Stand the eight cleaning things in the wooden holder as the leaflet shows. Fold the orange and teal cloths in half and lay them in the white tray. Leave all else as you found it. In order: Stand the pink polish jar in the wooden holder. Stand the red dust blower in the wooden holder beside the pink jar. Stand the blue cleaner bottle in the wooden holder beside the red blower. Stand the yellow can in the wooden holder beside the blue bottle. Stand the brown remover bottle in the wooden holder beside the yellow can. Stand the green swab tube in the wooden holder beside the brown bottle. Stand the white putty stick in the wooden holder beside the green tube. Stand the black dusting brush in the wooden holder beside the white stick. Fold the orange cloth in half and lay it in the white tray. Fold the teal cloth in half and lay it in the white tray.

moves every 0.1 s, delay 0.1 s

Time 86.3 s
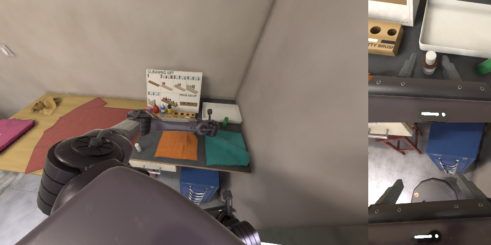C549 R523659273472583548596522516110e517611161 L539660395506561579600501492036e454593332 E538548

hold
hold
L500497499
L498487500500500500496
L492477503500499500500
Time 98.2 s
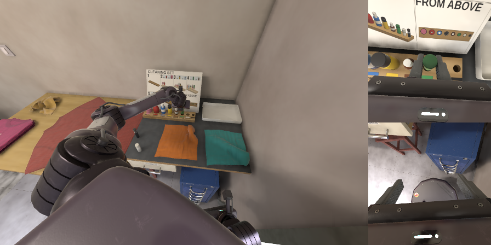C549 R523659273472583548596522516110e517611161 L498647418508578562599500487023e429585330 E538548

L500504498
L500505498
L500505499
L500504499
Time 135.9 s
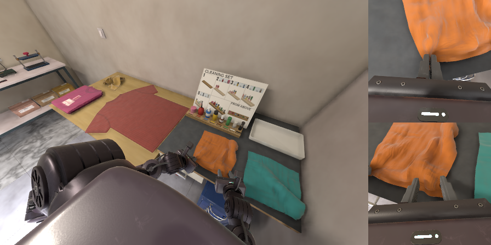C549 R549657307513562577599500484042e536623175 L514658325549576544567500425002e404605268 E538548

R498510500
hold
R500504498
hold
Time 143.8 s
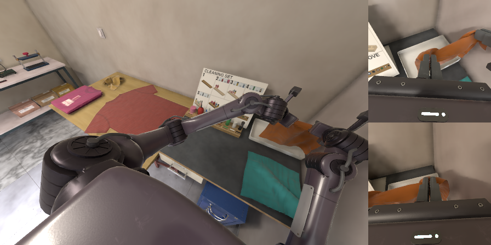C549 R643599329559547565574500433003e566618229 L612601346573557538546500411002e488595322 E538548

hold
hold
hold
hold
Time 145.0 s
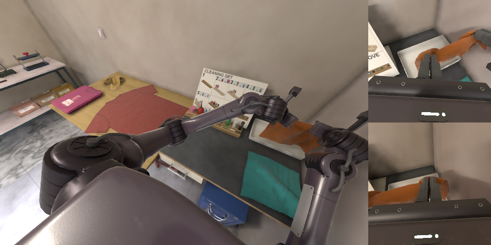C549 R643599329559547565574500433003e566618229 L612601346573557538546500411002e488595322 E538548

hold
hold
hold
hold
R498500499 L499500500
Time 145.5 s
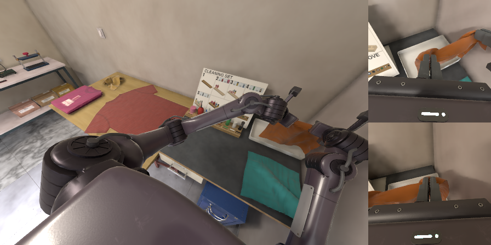C549 R643599329559547565574500433003e566618229 L612601346573557538546500411002e488595322 E538548

R493507498 L497507504
R488515498 L495515509
R489520500 L496521513
R494522503 L500522515
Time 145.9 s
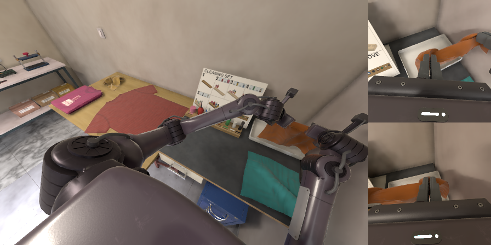C549 R640604329559547565574500433003e563620226 L611605349573557538546500411002e486596323 E538548

R502523508 L506522515
R509522512 L511521515
R514520515 L514520515
R515520516 L514519515
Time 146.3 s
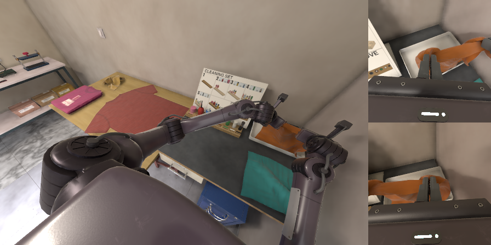C549 R642614334559547565574500433003e563620228 L615616356573557538546500411002e488594323 E538548

R514518519 L512517516500498500500
R513517521 L510517518500496499500
R512516524 L509515519501495499500
R512516525 L508515519501495499500
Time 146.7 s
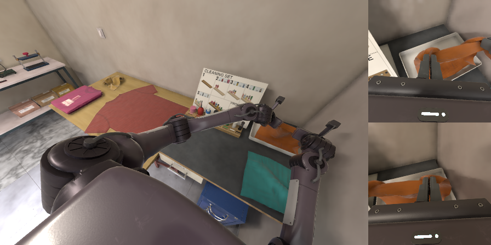C549 R649623343559547565574500433003e566615235 L621624364572557541550500413002e495591321 E538548

R513516525 L507515520501495499500
R513515525 L507515519501495499500
R511513522 L506512516501495499500
R509510517 L504509513501496499500
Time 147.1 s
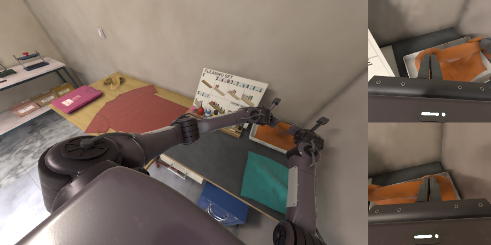C549 R655631355559547565574500433003e572606244 L625631373569555547556500417002e503587317 E538548

R504505509 L501504507
hold
hold
L496498498
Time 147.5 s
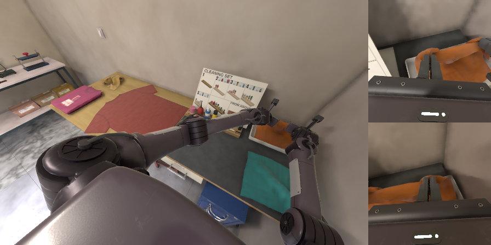C549 R657633358559547565574500433003e573602247 L627633376568555549558500418002e506585315 E538548

hold
hold
L497499498
L495498498
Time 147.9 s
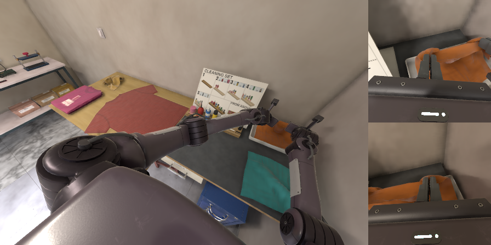C549 R657633358559547565574500433003e573602247 L627633376568555549558500418002e506585315 E538548

hold
hold
hold
hold
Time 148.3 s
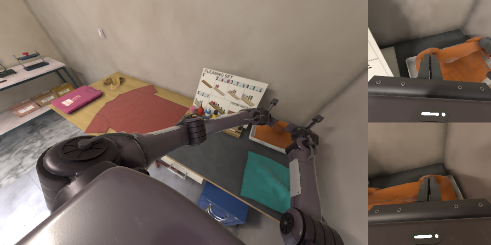C549 R657633358559547565574500433003e574602247 L626633376568555549558500418002e506585315 E538548

R498506490496500504500 L496505490499500502500
R496513481491500508500 L494512481498501503500
R495517476488500510500 L494516477497502504500
R494518476488500510500 L494516477497502505500
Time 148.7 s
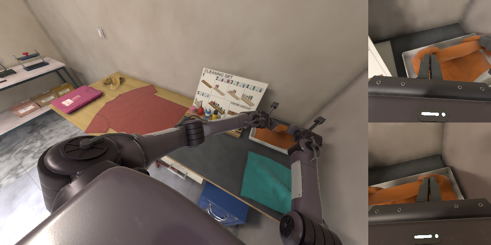C549 R656637353555557561574500433003e573604245 L625637371567558546557500418002e504587315 E538548

R495518478488500510500 L493517478497502505500
R495518481489500509500 L493518481496502505500e504505492
R494521486494501506500 L492522484495501507500
R495524491498501502500 L491524487495501508500
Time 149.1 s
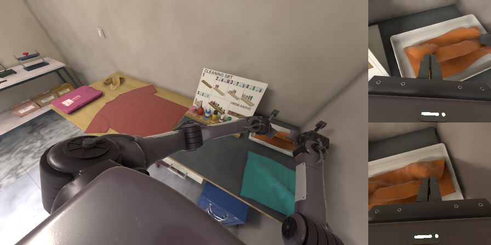C549 R654648344545574550574500433003e574605244 L623648362562567540554500416002e504591313 E538548

R495522494 L493521491496500505500
R497517497 L495517496498500503500
R498515498 L497515498
R499512499500500500510 L497512499500500500511
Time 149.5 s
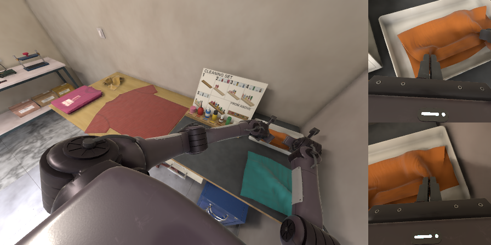C549 R653657343545574549574500433003e574605243 L621657360558572537554500416002e508590309 E538548

R499507499 L497506498
hold
R498502498500500500500
hold
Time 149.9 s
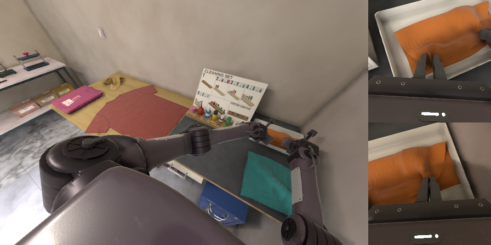C549 R653658344545574550574500433003e575605244 L622658360559572537554500416013e509590309 E538548

hold
hold
hold
R498502499
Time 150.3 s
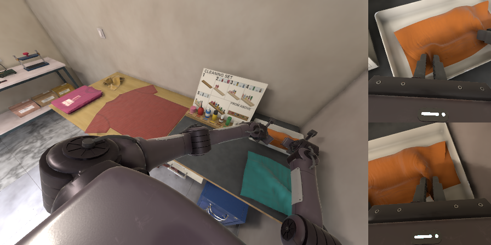C549 R653658344545574550574500433012e574605244 L622658360559572537554500416013e509590309 E538548

hold
R499502499499500500510 L496501500500500501508
R501502497 L494501501
R504502495500500501512 L492501502500499500517
R505502494 L491501503
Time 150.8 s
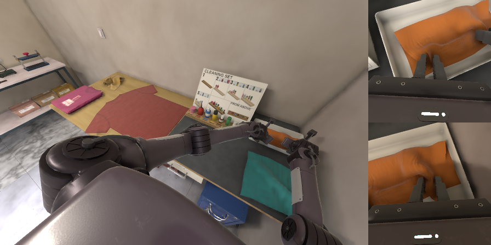C549 R654658343545574550574500433029e575605244 L621658360559572537554500416016e508590310 E538548

R504502495499500500500 L491502503
R504502495 L492502502
R504502495 L492502502
hold
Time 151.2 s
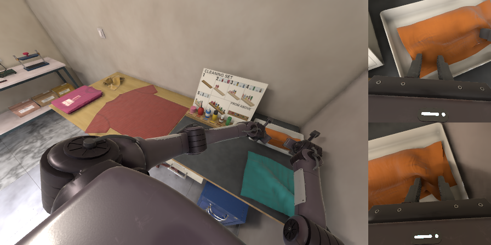C549 R656658342545574550574500433034e576605243 L620658361559571538554500416030e505592311 E538548

hold
hold
hold
R499489496 L495490498499500501500
R497476492 L494478495499500501506
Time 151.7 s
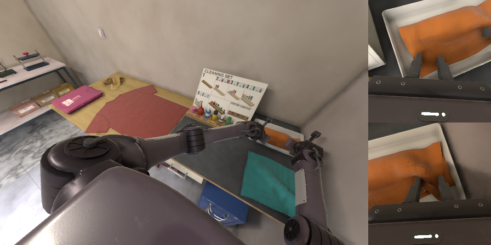C549 R656658342545574550574500433034e576606243 L619658361559572538554500416030e504593312 E538548

R490469485500501500500 L491469487
R482471474501501499500 L485470477
R475482463501502498500 L478481467501499499500e472521502
R471494456501503498503 L474494459501498499500
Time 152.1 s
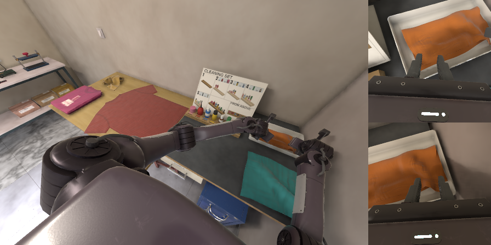C549 R651646333546574550573500432034e568616232 L614646354559572538554500416034e491599316 E538548

R471501454501503499500 L473502456
R471502455501503499500 L474503456500499499500
R472502455502504498500 L474503456500498499500
R472502453502504497500 L473502456
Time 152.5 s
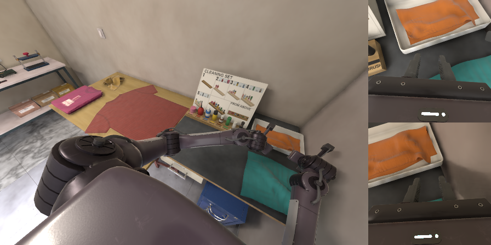C549 R638646313550572549570500429037e556626213 L602647335559571540556500417036e478607316 E538548

R472502452502505497500e474508455 L474502456501499500500e481508498
R473502452502505498500e475504455 L474502456501499499500e483505500
R473503453502505498500e476500454 L473502457501498499500
R474503453502505497500 L474502457
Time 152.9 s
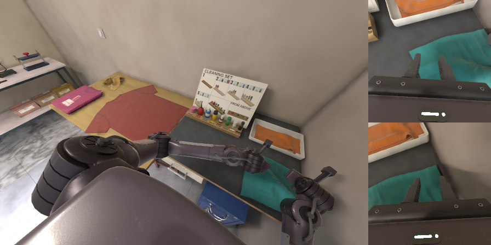C549 R627647292556568547565500424037e545628192 L591647316559570542558500419036e470609317 E538548

R475503452502506497500 L475502456500499500500
R477502453502506497500 L474502456500499499500
R483502460503506497500 L474501457501498499500
R489503470503506497500 L474502459
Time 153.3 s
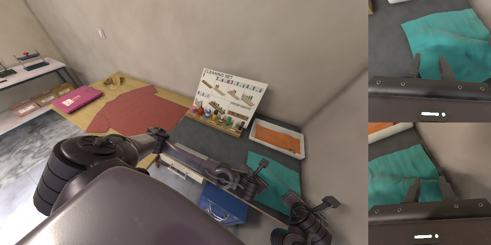C549 R616648272563564545558500419037e533622172 L579648297558569543560500420036e473603323 E538548

R495502484501504498500 L478502465500499500500
L484502473
L491501486
L497500495
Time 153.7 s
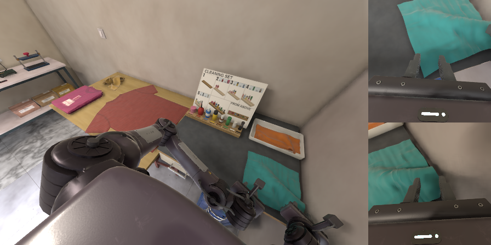C548 R615649267566562543554500416037e531620170 L571649284558568544561500421036e480598325 E538548

hold
hold
hold
hold
L500500500
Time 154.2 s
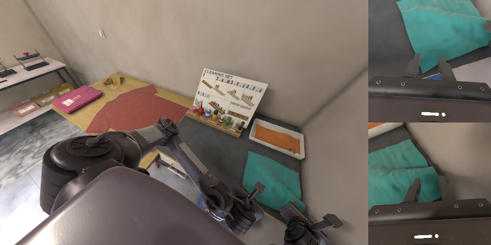C548 R615649267566562543554500416037e531620169 L571649283558568544561500421036e480598325 E538548

L501500500
hold
hold
hold
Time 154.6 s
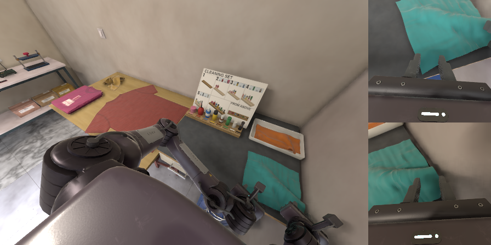C549 R615649267566562543554500416037e531620169 L571649283558568544561500421036e480598325 E538548

R505499511500499500494 L493499503
R511500525499498501500 L488499507
R515500537498497502500 L486500508
R518499544498496502500 L488499507
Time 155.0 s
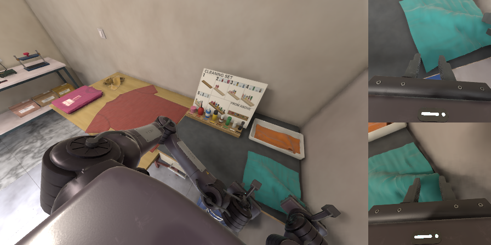C548 R619649277564563543556500417032e537625180 L567649286558568544561500421036e477596328 E538548

R520499546498495502494 L492499504
R520499545498495502500
R519499544499495503494
R520499544499495503500
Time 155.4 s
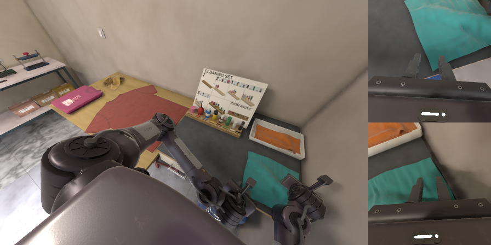C549 R629649297558567546562499422020e548628199 L565649287558568544561500421036e475595329 E538548

R520499545498496502493
R519499546498496502500
R519499546499495502500
R519499545499495502500
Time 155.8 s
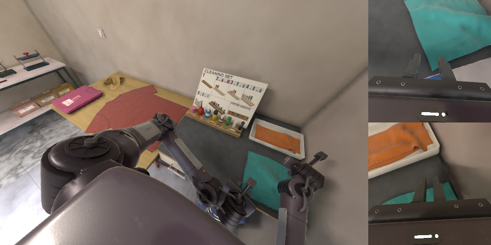C549 R638649317553570548567500426013e558624218 L565649286558568544561500421036e475595328 E538548

R520499545498496502500
R520499545498496502500
R519500543499495502500
R517503539499495502500
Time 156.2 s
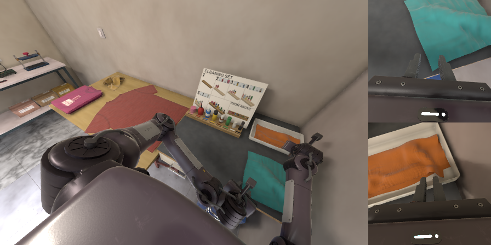C549 R648650338547573549572500431013e568613237 L565649286558568544561500421036e475595328 E538548

R511511526
R505519512
R501520502500500500500
R499513499500500500515
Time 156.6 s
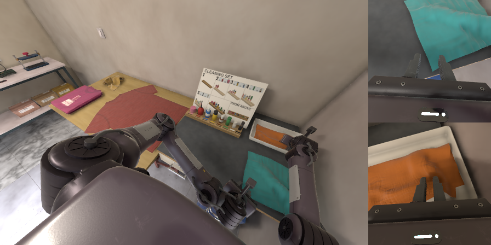C549 R651656345545574549574500433013e573605245 L565649286558568544561500421036e475595328 E538548

R499507498
hold
hold
R499501498500500500517
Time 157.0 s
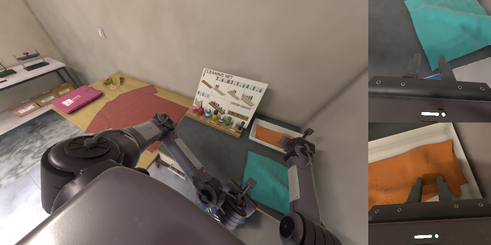C549 R651658346545574550574500433027e574604245 L565649286558568544561500421036e476595328 E538548

R501501496
R503501494500500500520
R505501493
R506501492
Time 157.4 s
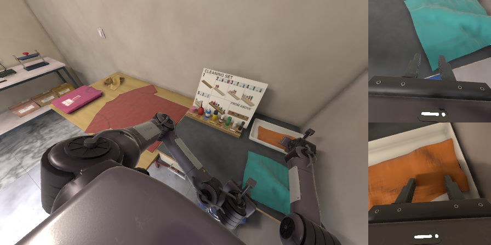C549 R652658345545574550574500433062e574605245 L565649286558568544561500421036e476595328 E538548

R507501491
R507501491
R505501493
R502499495
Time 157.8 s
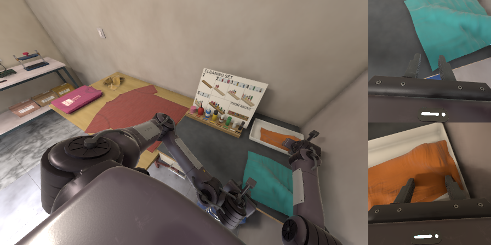C549 R655658342545574550574500433062e575605243 L565649286558568544561500421036e475595328 E538548

R501488496
R499475495
R492470487
R483475475500501499500
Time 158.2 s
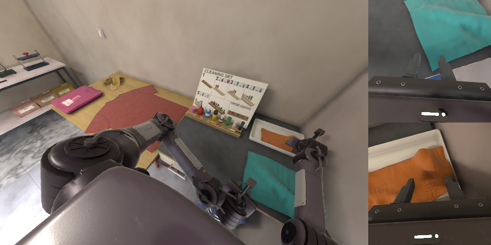C549 R654650339545574550574500433062e573609240 L565649286558568544561500421036e475595328 E538548

R476485463501502499500
R472495456501503499494
R471501453501503499500
R471502453502503498500
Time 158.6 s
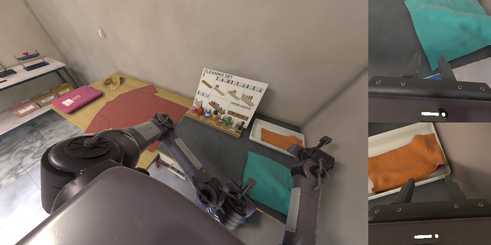C549 R643646321548573549571500430057e562622224 L565649286558568544561500421036e476595328 E538548

R472502453502504498494
R473502452502505498500
R473502452502505497494
R473502452502505497500
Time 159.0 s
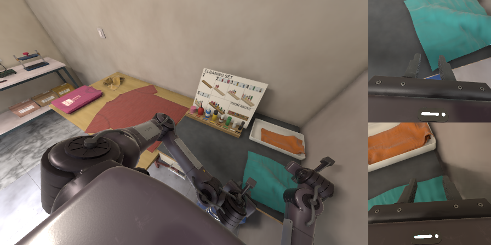C549 R631647301554569548567500425045e551628202 L565649286558568544561500421036e475595329 E538548

R473502451502505498494
R474502451502505497500
R475502451502506497497
R477502452502506497500
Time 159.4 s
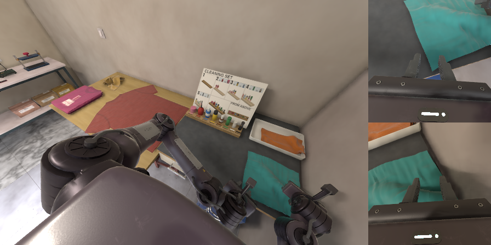C549 R620648280560565546561500420036e539625180 L565649287558568544561500421036e475595329 E538548

R483502460502506497500
R490502470502506497500
R496502484
R499500495
